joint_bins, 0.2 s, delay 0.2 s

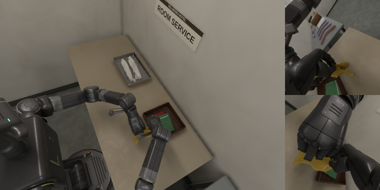R joints 91 28 -81 71 105 -63 -40, 583 -65 1028, 11 0 -99, 21 98 2, 0, tips 17 44 122, 22 58 126, 3 58 125, -13 53 122, -28 55 109. L joints 71 12 -51 86 77 -85 -36, 493 -46 1031, 19 0 -98, 9 100 2, 0, tips 16 -44 122, 21 -57 125, 5 -57 124, -13 -53 121, -27 -55 109. Torso joints 306. Base. Camera 325 -314 1875, 31 47 -82, 89 -45 8

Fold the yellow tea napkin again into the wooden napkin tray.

127 132 131 122 127 128 122 0 128 128 128 128 128 128 128 128 128 128 128 128 128 128 128 133 116 126 110 125 133 119 0 128 128 128 128 128 128 128 128 128 128 128 128 128 128 128 128 128 128 128
